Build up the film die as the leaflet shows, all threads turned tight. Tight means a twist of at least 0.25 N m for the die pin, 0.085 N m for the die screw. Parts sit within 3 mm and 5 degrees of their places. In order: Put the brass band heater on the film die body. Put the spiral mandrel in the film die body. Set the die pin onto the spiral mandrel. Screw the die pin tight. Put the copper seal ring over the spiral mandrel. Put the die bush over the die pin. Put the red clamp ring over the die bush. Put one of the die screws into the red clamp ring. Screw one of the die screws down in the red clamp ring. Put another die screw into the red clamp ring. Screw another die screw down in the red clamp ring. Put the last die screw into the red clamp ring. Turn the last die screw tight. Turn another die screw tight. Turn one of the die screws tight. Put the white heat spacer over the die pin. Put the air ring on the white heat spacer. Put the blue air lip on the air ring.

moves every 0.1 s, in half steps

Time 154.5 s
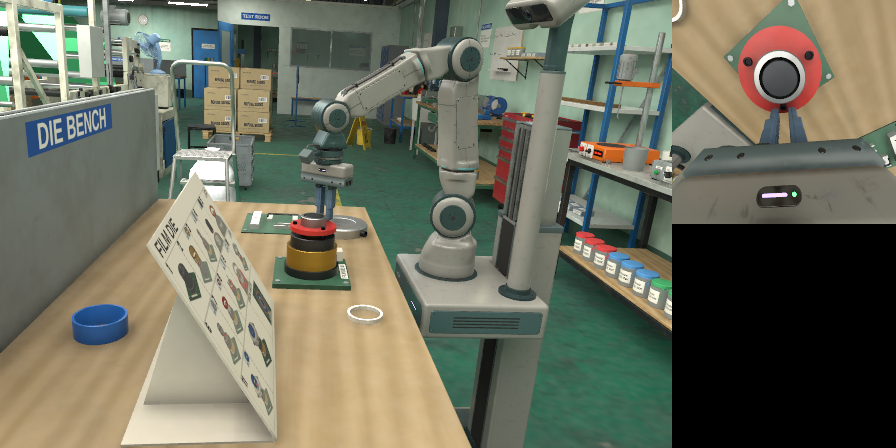C516 R497586561499600501410499544014e571492594

R481502482
R494502475
R514500483
R524498501
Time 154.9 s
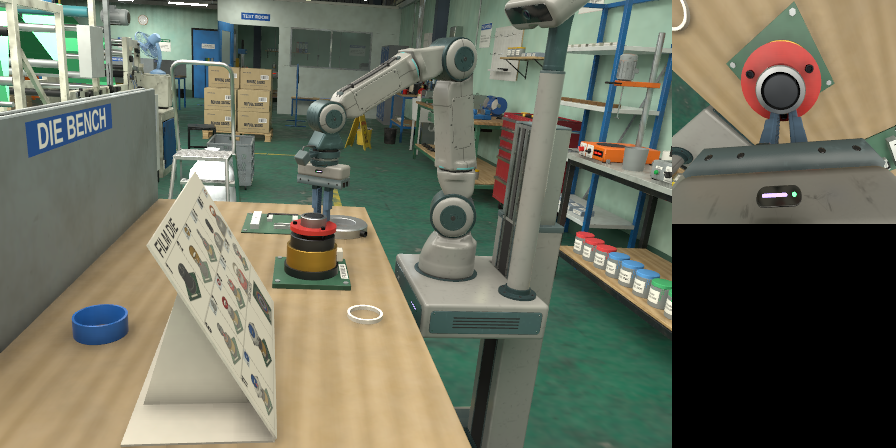C516 R496586558500600501410500544014e569492594

R519500518
R506500522
R485500519
R474500500
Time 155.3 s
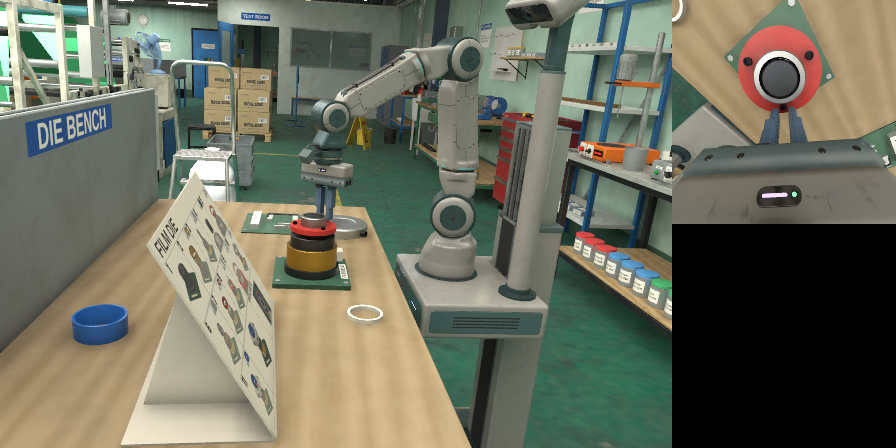C516 R497586561500600501410499544014e571492594

R479502484
R494500472
R510500475
R523500500
